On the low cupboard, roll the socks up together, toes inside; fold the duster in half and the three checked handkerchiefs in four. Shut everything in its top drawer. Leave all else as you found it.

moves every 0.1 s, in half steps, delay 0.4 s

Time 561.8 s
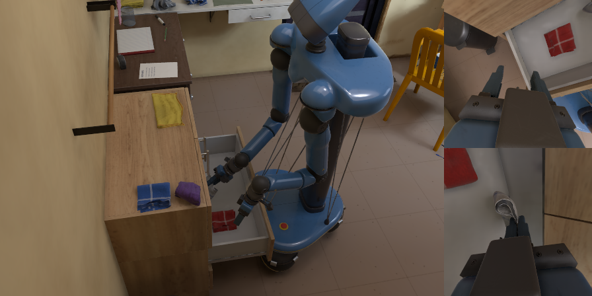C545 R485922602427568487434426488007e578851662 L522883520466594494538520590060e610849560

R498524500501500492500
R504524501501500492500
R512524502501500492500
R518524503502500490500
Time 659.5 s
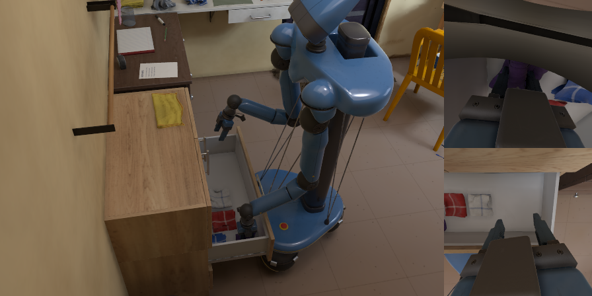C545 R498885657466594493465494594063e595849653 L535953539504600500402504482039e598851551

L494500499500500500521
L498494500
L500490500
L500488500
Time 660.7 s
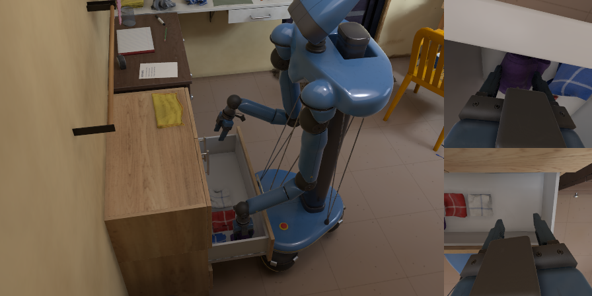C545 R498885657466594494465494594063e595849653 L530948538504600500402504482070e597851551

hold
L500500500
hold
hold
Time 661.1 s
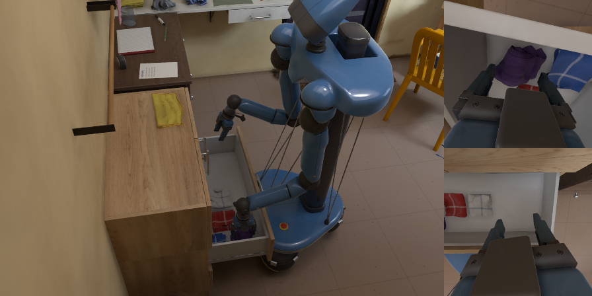C545 R498885657466594494465494594063e595849653 L530940538504600500402504482094e600851552

L502502500500500500494
L511512498499500504500
L519524495499500508500
L517532497499500508500
L510534500499500506500
L506534501499500506500
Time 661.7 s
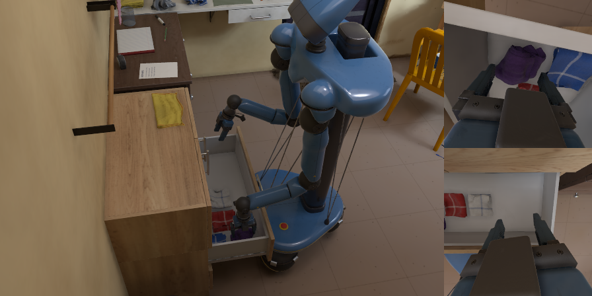C545 R498885657466594494465494594063e595849653 L531940538504600500402504482094e601851552

L502530500
L502528500500500502500
L500524500
L500518500
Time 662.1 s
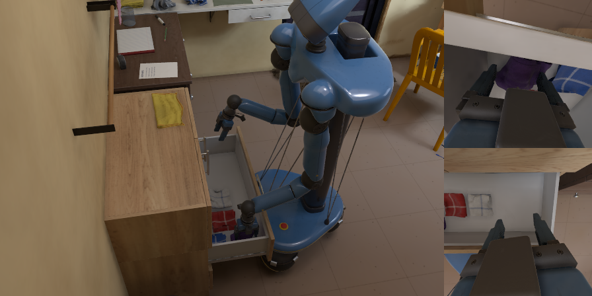C545 R498885657466594494465494594063e595849653 L534946537499600500402499482088e604851552

L498512500
hold
hold
hold
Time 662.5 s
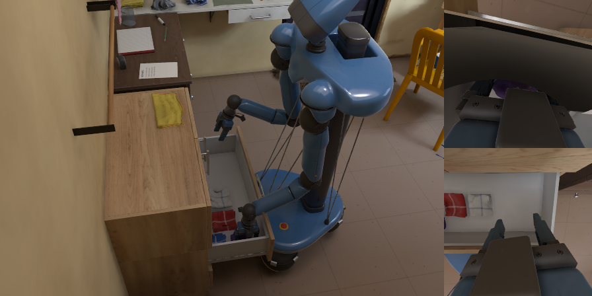C545 R498885657466594494465494594063e595849653 L534953537497600499402497482088e602851552

hold
L502502500
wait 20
R501508492504492501500 L502502500502500500490
R503516484508484499500 L504504499502502500480
R503518482508480499500
R503518482506480499500 L502502500500500498470
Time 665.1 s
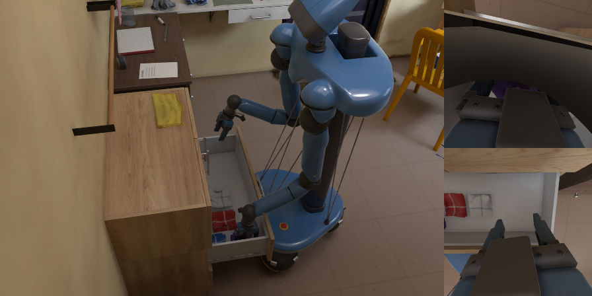C545 R498885657466594493465494594063e595849653 L534954537497600499402496482088e601851552

R503518482506480499500 L500502500
R503518482508478499500 L500502500500500498490
R505516483508478499500 L500504500500500498490
R505516483508480499500 L502504500500500498490
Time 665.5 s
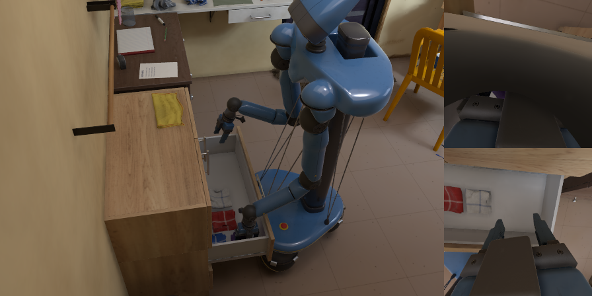C545 R498887655467594494458491590063e596848655 L534954537496600500402496483086e601851552

R503518482506480499500 L502502500500500498490
R503518482506478499500 L502504500500500498490
R503516482506478499500 L502504500500500498493
R503518482506478499500
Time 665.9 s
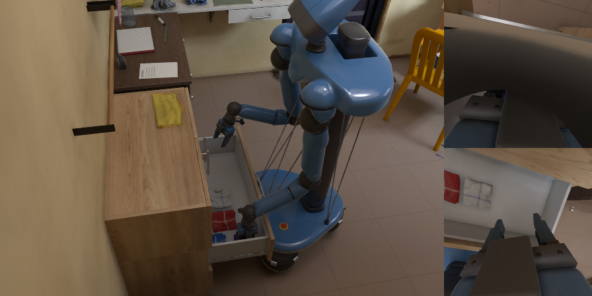C545 R499892651469595495442485580063e597848657 L533954537496600500402496482049e601851552

R501518482506478499500
R503518482508478499500
R505518483509480498500
R505516483507480497500
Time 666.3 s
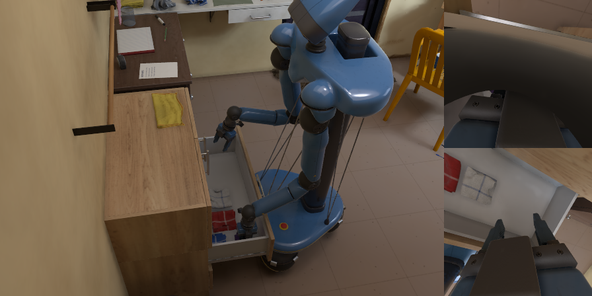C545 R500896647470595495430482569063e597848659 L533954537496600500402496482034e601851552

hold
R500502498500496500500
hold
hold
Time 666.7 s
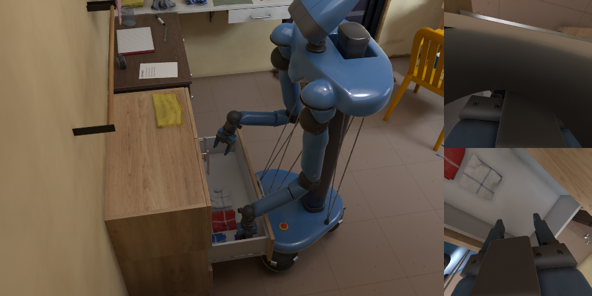C545 R501900643472596496419479555063e596848660 L533954537496600500402496482034e601851552

hold
hold
hold
hold
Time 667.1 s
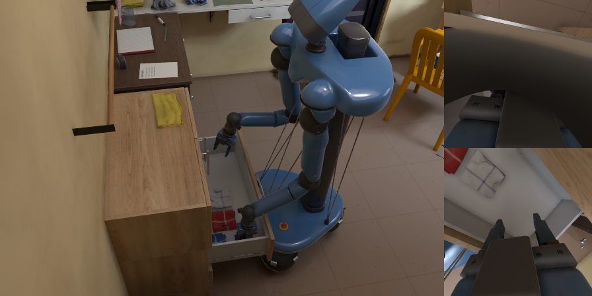C545 R501901642473596495416479550063e595848661 L533954537496600500402496482034e601851552

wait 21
L504502501
L504496501501500496500
L504488503501500494500
L504480503501500492500
L502478500501500492500
L500476500501500494500
L502474500501500492500
L506472501502500490500
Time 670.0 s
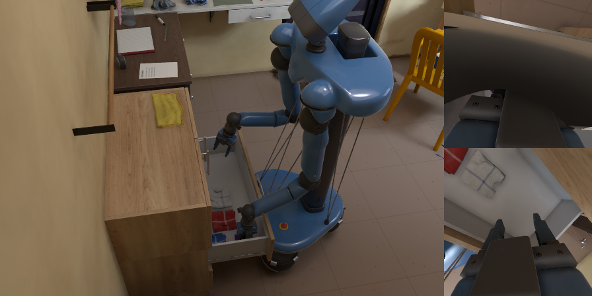C545 R501901642473596495416479550063e595848661 L533952537498600500402498482033e601851552

L506470501502500488500
L510470502502500488500
L510468502502500488500
L512468502502500488500
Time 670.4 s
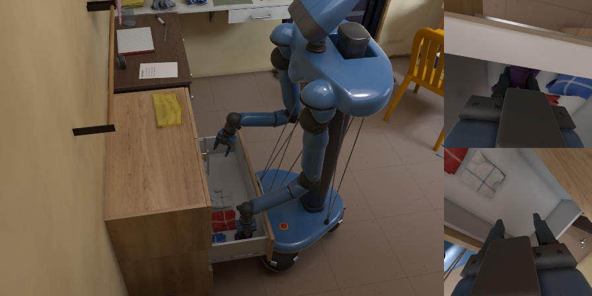C545 R501901642473596495416479550063e595848661 L534947537504600501402504482033e601851552

L510470502502500488500
L510472502502500488500
L510472502500500490500
L510474502500500490500
